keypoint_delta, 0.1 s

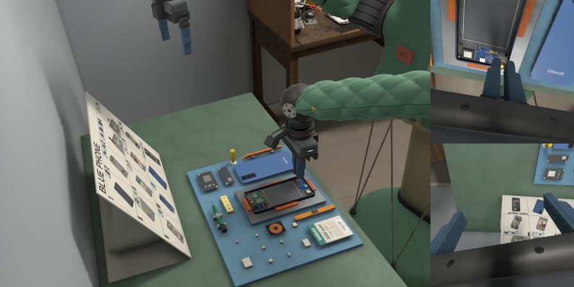R -154 486 1114, 0 100 0, 55 0 -84, 110. L 138 772 887, 0 100 0, -31 0 95, 7. Camera 829, -6 60 80, 99 10 0

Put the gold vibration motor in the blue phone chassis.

R500500500 L500503500502500494498500507
